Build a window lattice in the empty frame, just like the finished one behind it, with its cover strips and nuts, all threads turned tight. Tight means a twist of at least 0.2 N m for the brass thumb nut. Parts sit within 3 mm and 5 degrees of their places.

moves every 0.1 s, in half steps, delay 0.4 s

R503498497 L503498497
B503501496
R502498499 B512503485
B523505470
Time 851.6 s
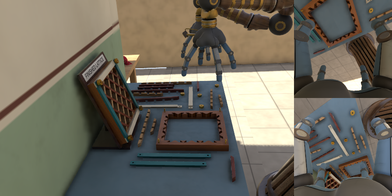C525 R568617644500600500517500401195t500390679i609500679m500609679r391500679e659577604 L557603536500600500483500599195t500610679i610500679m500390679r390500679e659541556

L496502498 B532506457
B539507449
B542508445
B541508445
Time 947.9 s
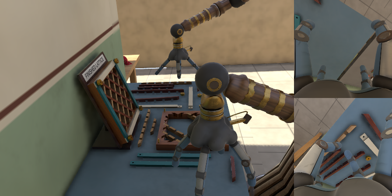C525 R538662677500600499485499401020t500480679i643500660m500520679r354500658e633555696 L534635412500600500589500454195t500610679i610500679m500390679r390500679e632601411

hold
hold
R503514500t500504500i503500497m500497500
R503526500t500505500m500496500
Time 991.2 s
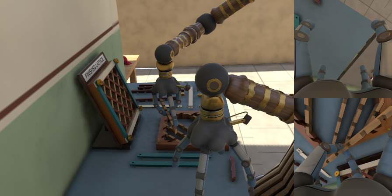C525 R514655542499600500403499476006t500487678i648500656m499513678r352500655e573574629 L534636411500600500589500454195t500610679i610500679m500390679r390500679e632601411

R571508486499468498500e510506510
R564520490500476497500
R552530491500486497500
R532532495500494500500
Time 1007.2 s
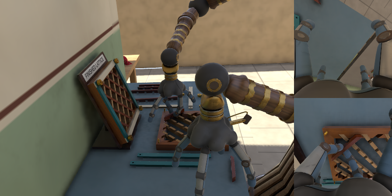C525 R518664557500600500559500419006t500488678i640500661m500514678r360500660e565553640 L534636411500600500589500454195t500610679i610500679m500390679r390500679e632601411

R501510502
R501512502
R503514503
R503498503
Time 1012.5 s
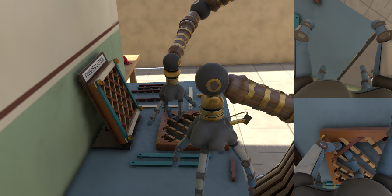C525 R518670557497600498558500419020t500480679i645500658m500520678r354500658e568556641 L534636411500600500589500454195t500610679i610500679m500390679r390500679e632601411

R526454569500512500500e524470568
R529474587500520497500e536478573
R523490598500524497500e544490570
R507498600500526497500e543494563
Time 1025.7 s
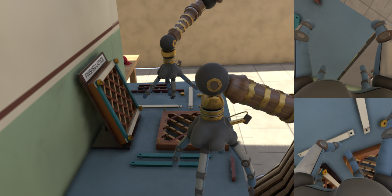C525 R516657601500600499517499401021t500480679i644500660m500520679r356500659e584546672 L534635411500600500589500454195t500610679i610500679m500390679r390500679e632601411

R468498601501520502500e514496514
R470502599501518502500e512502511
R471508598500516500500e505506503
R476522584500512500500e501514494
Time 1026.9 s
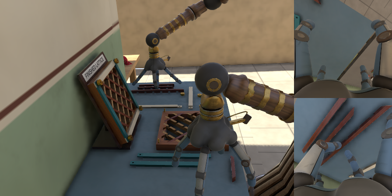C525 R500667653501600499486499401021t500480679i644500660m500520679r356500659e591551676 L534635412500600500589500454195t500610679i610500679m500390679r390500679e632601411

R500514500t500506500i502500498m500495500r498500498
R500526500
R503524500t500506500m500494500
R503512500t500506500m500494500
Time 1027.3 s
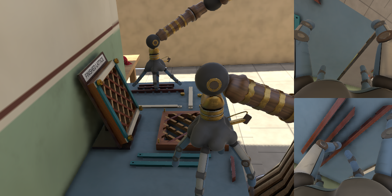C525 R500667653500600500486500401021t500480679i644500660m500520679r356500659e591551676 L534635412500600500589500454195t500610679i610500679m500390679r390500679e632601411

Rt500501499m500494499
Rt500505496i502500498m500492495r498500498
Rt500511493i498500501m500485490r502500501
Rt500516490i494500504m500480486r506500505
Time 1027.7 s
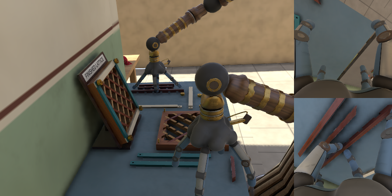C525 R500672653500600500486500401010t500486680i643500660m500515680r357500660e591554674 L534636412500600500589500454195t500610679i610500679m500390679r390500679e632601411

Rt500515491i503500497r497500497
Ri503500497r497500497
Ri503500497
Ri503500497m500488493r497500497
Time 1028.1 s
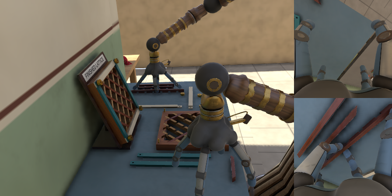C525 R500672653500600500486500401007t500487679i639500664m500513679r361500663e591555674 L534635412500600500589500454195t500610679i610500679m500390679r390500679e632601411

Ri503500497r497500497
Rt500514492
hold
hold
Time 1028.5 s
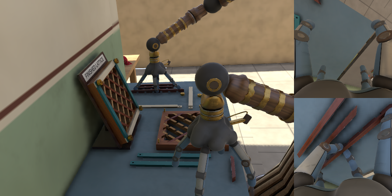C525 R500672653500600500486500401006t500487678i636500666m500513679r362500665e591554674 L534635412500600500589500454195t500610679i610500679m500390679r390500679e632601411

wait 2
Ri502500498r499500499
Ri503500498r497500497
hold
Ri503499498r497499497
Ri503498498
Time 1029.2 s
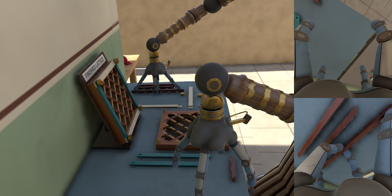C525 R500672653500600500486500401007t500488678i636501666m500514679r363501665e591554674 L534635412500600500589500454195t500610679i610500679m500390679r390500679e632601411

Ri503498497r497498497
hold
Ri499501500r497500497
Rr497501498
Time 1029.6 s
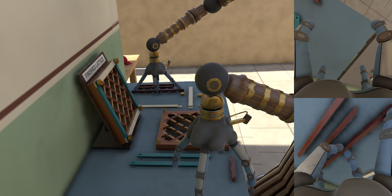C525 R500672653500600500486500401007t500489678i639500664m501515679r364500666e591554674 L534635412500600500589500454195t500610679i610500679m500390679r390500679e632601411

Ri497501502r497502498
Ri497501503r497502497
Rr497502498
Rr497500497
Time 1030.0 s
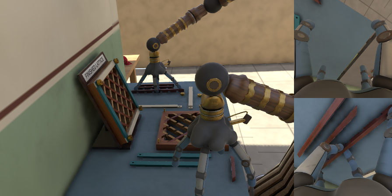C525 R500672653500600500486500401007t500489678i639500663m501515679r364500666e591554674 L534635412500600500589500454195t500610679i610500679m500390679r390500679e632601411

R502496499
R502492499
R503484500
R503476500e496482508
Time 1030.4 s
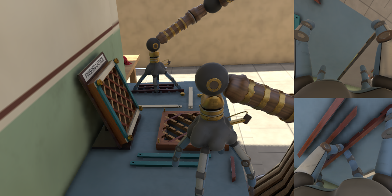C525 R500672653500600500486500401007t500489678i637501665m500515679r361502663e591554674 L534635412500600500589500454195t500610679i610500679m500390679r390500679e632601411

R502462499
R505450493
R517442471500498500500
R530446442500494500500e505468519
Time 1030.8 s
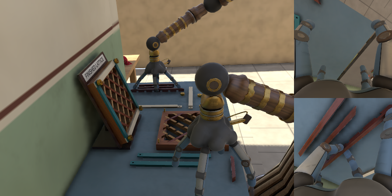C525 R500669653500600500486500401007t500489678i636501666m500515679r359501662e591552675 L534635412500600500589500454195t500610679i610500679m500390679r390500679e632601411

R539462422500488500500e502476512
R546482408499482498500e500490503
R548494404499478498500e493498495
R547498405499478498500e486500489
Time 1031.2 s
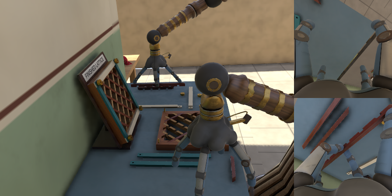C525 R503658646499600500488500401007t500489678i636501666m500515679r359501662e593545680 L534635412500600500589500454195t500610679i610500679m500390679r390500679e632601411

R547500405499478498500
R545500404499478498500
R544500402499478498500
R541500402500478500500e468502470
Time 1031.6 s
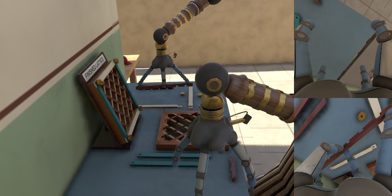C525 R513655626499600500503500400007t500489678i636501666m500515679r359501662e592544680 L534635412500600500589500454195t500610679i610500679m500390679r390500679e632601411

R537498403500476500500
R532498399499476498500
R530500398499478498500
R526498396499478498500e455508444
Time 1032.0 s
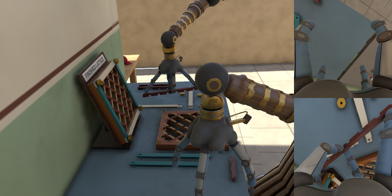C525 R522655604500600500520500402007t500489678i636501666m500515679r359501662e587545675 L534635412500600500589500454195t500610679i610500679m500390679r390500679e632601411

R522498397498478501500e452506438
R516498396498478501500e456510433
R515500395499478498500e455512426
R512500397500478500500e456510420
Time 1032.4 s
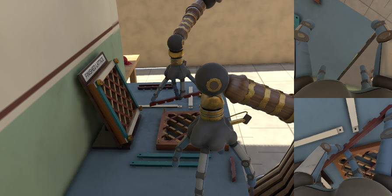C525 R529655581500600500537500407007t500489678i636501666m500515679r359501662e578547664 L534636412500600500589500454195t500610679i610500679m500390679r390500679e632601411

R510502399498480501500e460510419
R510506402498484501500
R508518418498490501500
R508528440
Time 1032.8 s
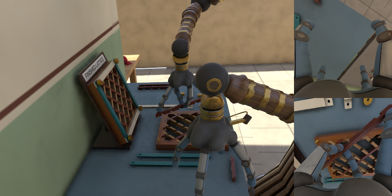C525 R531656558501600501552500415007t500489678i636501666m500515679r359501662e568549648 L534636411500600500589500454195t500610679i610500679m500390679r390500679e632601411

R505530468
R504526489
R503514500
hold
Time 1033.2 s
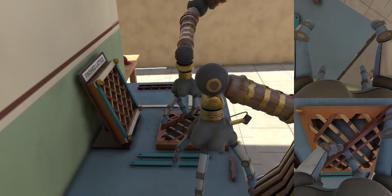C525 R533659539500600500559500419006t500489678i636501666m500515679r359501662e562553632 L534636411500600500589500454195t500610679i610500679m500390679r390500679e632601411

hold
hold
R501500502499500498500
R500500503496500495500
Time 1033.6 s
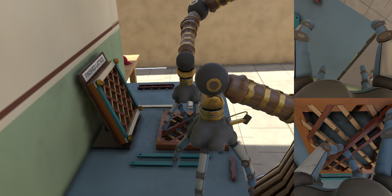C525 R533663537500600500559500419006t500489678i636501666m500515679r359501662e563556630 L534636411500600500589500454195t500610679i610500679m500390679r390500679e632601411

R498498504492500494500
R498498504491500492500
R498498504491500492500
R500498503495500494500
R501498502497500497500
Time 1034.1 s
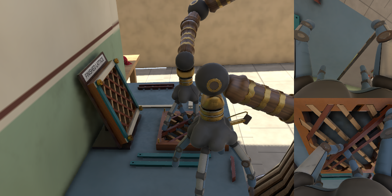C525 R533663537503600498559497419006t500489678i636501666m500515679r359501662e563556631 L534636411500600500589500454195t500610679i610500679m500390679r390500679e632601411

hold
hold
hold
hold
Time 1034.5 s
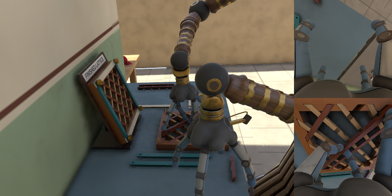C525 R532663537508599493559490420006t500489678i636501666m500515679r359501662e565558633 L534636411500600500589500454195t500610679i610500679m500390679r390500679e632601411

hold
R503500503
hold
R503498503
R503498503
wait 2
R501502502
R503504503e497496497
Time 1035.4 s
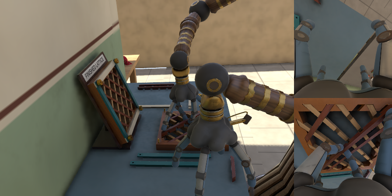C525 R532663538508599492559489420006t500489678i636501666m500515679r359501662e565558633 L534636411500600500589500454195t500610679i610500679m500390679r390500679e632601411

R504508502
R501510502
R501510502
R501508502
R503510500
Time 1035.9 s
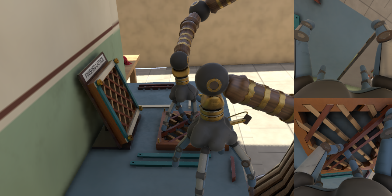C525 R532664538508599493559489420006t500489678i636501666m500515679r359501662e565557633 L534636411500600500589500454195t500610679i610500679m500390679r390500679e632601411

R503510500
R501510502
R501510502
R503510503
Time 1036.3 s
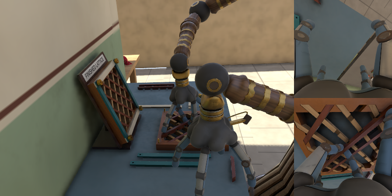C525 R532667538508599493559489420007t500489678i636501666m500515679r359501662e565559632 L534636411500600500589500454195t500610679i610500679m500390679r390500679e632601411

R503508503
hold
hold
hold
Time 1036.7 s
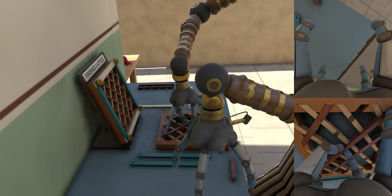C525 R532669538508599492559489420007t500489678i636501666m500515679r359501662e566560632 L534636411500600500589500454195t500610679i610500679m500390679r390500679e632601411

R501500502t500506496i501500499m500492496r501499501
R501502502t500499500i501500500m500499500r499500500
Rm500501500r500501500
Rt500499500i499500501m500502500r500501500
R503500500t500498500m500502499r499500499
R503498500t500497500m500502499r500499500
